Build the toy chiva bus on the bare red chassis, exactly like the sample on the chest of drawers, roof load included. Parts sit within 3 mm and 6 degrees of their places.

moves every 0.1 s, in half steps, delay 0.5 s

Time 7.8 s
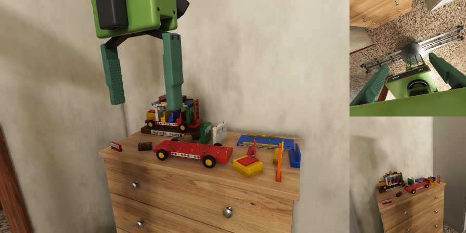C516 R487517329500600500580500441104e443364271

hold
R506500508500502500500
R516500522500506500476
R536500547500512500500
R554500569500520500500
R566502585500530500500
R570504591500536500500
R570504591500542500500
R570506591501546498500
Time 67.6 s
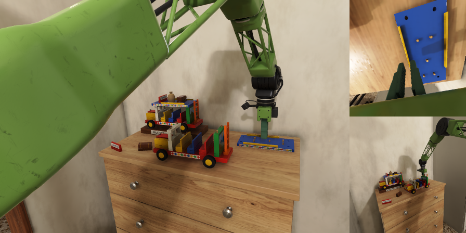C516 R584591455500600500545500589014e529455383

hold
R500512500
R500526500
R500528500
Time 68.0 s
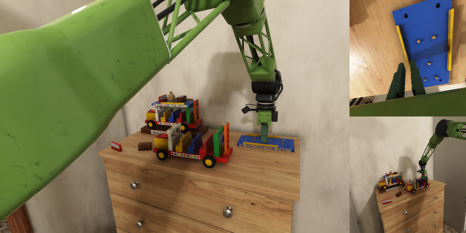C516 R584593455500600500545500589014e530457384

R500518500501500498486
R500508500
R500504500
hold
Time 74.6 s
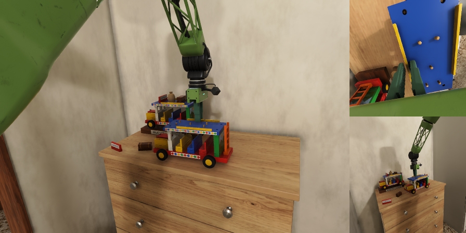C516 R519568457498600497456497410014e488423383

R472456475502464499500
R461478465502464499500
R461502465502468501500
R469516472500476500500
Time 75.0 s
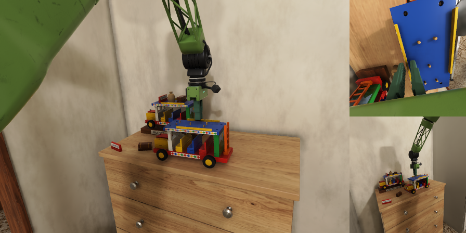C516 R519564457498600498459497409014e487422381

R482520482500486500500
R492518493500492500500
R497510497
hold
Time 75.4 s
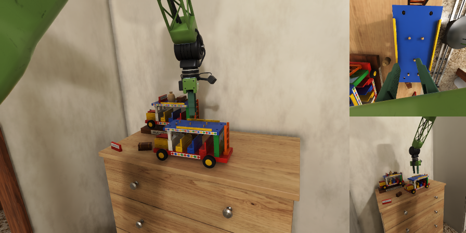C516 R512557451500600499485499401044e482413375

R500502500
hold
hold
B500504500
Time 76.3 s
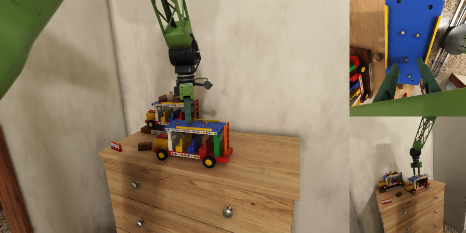C516 R508561447500600500495500400044e480413375

B500558501
B501558501
B501556501
B500552501
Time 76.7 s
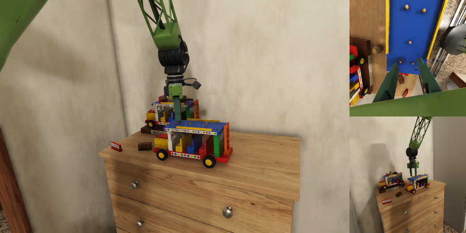C516 R496561454500600500495500400044e471413380

B500545501
B500535501
B500523501
B500510500
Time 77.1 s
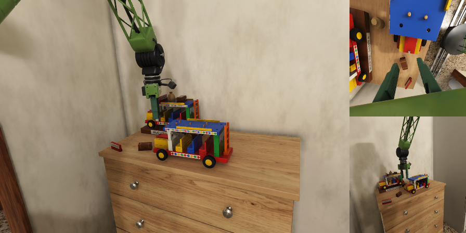C516 R474561467500600500495500400044e449413392

hold
hold
hold
hold
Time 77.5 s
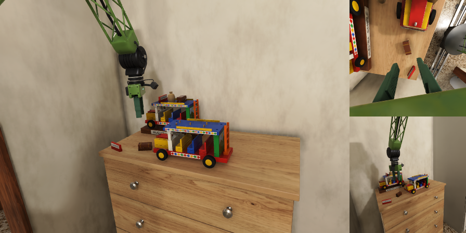C516 R457561476500600499496499400044e431413402

hold
R507514498
R513532498
R513566498
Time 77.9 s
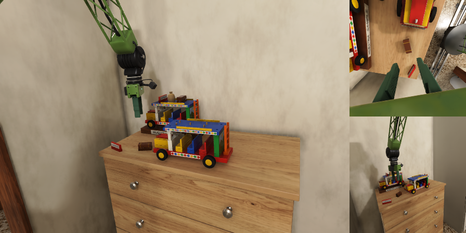C516 R456561476500600500495500400044e429413403

R509596499
R504610499
R504604499
R502582499502502501500
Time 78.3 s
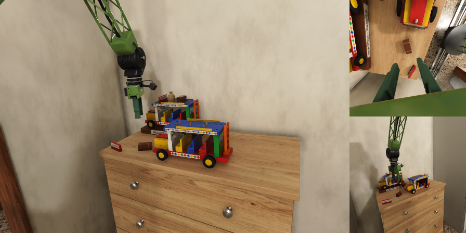C516 R457563476500600500496500400044e429413404

R500562500
R498546499
R498536499501500498470
R500520500
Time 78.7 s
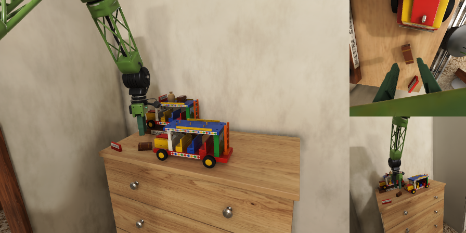C516 R459584476500600499496499400044e434424413

hold
R500498500
hold
hold
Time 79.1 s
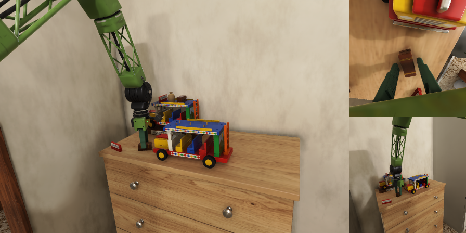C516 R459597476500600500495500400044e437434420

R500496500
R502476501500496500500
R502454499500490500500
R506428495500484500500
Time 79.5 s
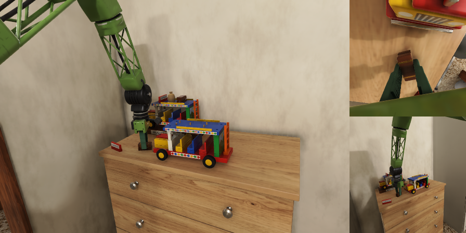C516 R459599476500600500495500400027e437435421

R512412493499478502500
R525398487499470502500
R537394480500464500500
R553404470500458500500
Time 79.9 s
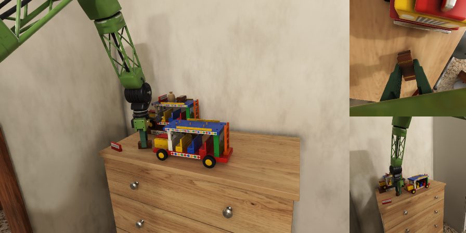C516 R459595476500600500497500400027e437434420

R567418464498454499500
R582438458498454499500
R590456452500452500500
R597476448500452500500
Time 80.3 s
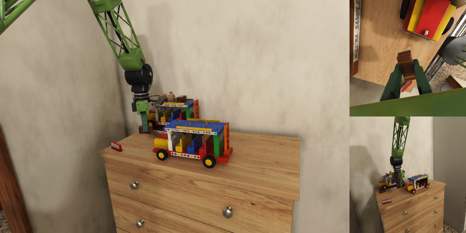C516 R463575474500600500517500401027e436422410

R600488447498454499500
R602498446498454499500
R602504446500456500500
R600506447500464500500
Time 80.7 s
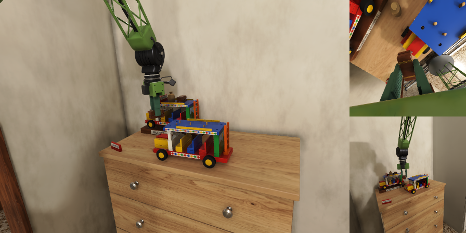C516 R479559465500600500549500413027e441411397

R592508453501470498500
R575510460501478498500
R556514469500486500500
R535516481498492499500
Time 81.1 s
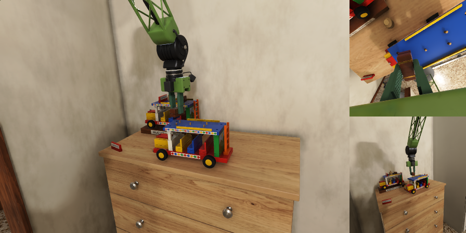C516 R501556453499600500577500436027e453410388

R520514489499496498500
R507506496501498498500
hold
hold
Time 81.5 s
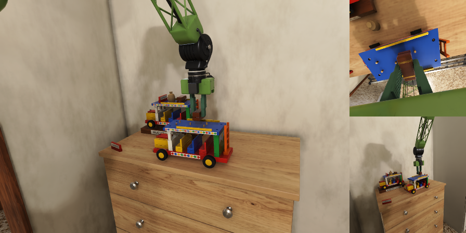C516 R519558443500600500588501453027e465413382

hold
R500500500
R500504500
R500508500
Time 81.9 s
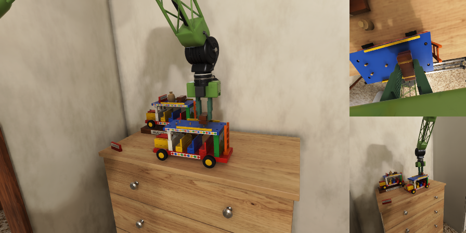C516 R523561441500600500590500456027e469415381

R500510500499500502500
R500510500
R500510500
R498510499
R500510500
R500510500
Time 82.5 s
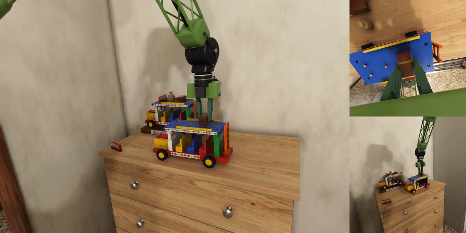C516 R523562441500600500590500456027e469415382

R500510500
R500500500
hold
hold
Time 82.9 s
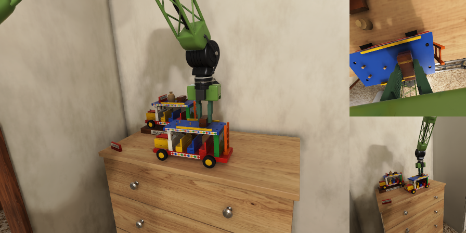C516 R523564441499600500590501456027e470416382

hold
hold
hold
R501500498500500500510
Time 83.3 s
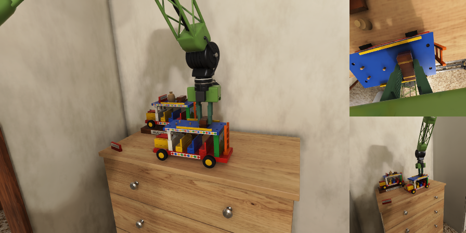C516 R523565441499600500590500456027e470417383

hold
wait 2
R500496500
R500482500
R500466500
